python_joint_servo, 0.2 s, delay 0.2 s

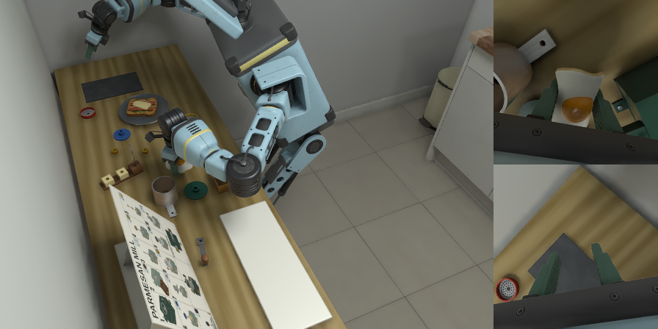R joints 126 52 -94 88 69 -80 -115, 646 -388 147, 44 -22 -87, -46 -89 0, 45. L joints 104 61 -80 127 -96 92 28, 404 262 41, 0 -1 -100, -61 -79 0, 43. Torso joints 403. Base. Camera 471 1333 1137, -19 -67 -72, -96 27 0
right.servo_j([2.194, 0.912, -1.632, 1.538, 1.203, -1.402, -2.013])
right.gripper.move(0.045)
left.servo_j([1.812, 1.066, -1.390, 2.217, -1.673, 1.614, 0.484])
left.gripper.move(0.043)
torso.move(0.403)
base.move(0.000, 0.000, 0.000)

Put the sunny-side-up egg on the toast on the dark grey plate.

left.servo_j([1.852, 0.832, -1.416, 2.044, -1.679, 1.632, 0.415])
